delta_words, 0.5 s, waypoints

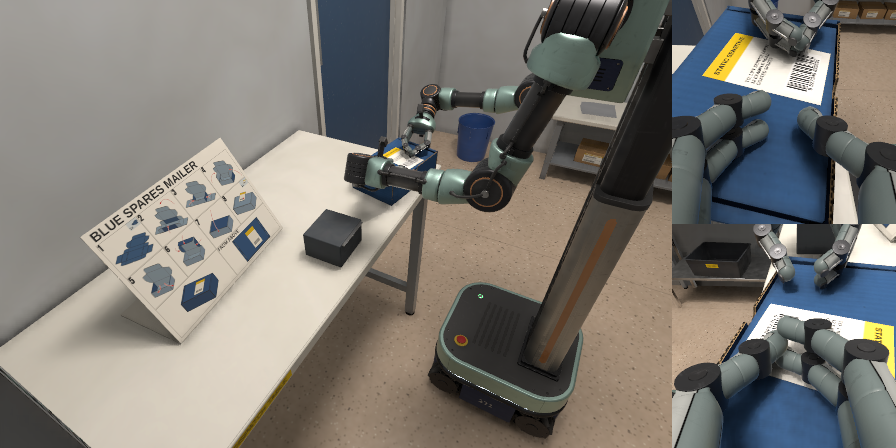R 201 655 1116, -39 36 -85, -91 0 42, 0, tips 0 -6 145, 12 4 146, -12 1 144. L 137 653 1033, 47 46 75, 84 1 -54, 19, tips 0 18 146, 12 -17 146, -12 -18 147. Base. Camera 750, -4 64 76, 100 6 0

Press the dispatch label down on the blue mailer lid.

R left 23 down 4 away 25 tipaway 0t500502499i500499500m500504502 L left 1 down 6 away 1 tipnear 1 open 5t500500500i500500500m500491503 B500500500
